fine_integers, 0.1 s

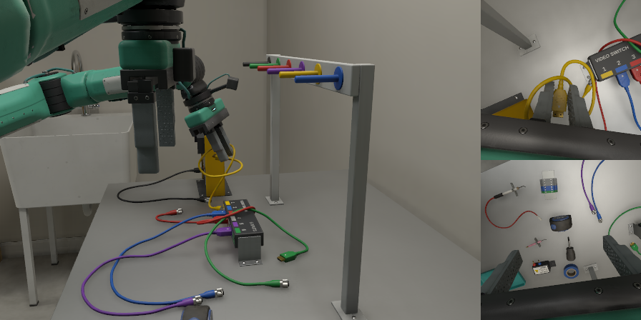R 546 37 281, 0 0 -100, 0 100 0, 110. L 608 521 147, 41 -2 -91, -40 -90 -16, 19. Camera 639 -449 400, 0 96 -27, 100 -1 -1
54570,3692,28131,-5,-31388,26,11000,60753,52115,14685,-29229,6713,-6349,1904

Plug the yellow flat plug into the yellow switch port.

54535,3709,28141,-4,-31401,16,11000,59448,50801,14768,-28310,10993,-5244,914
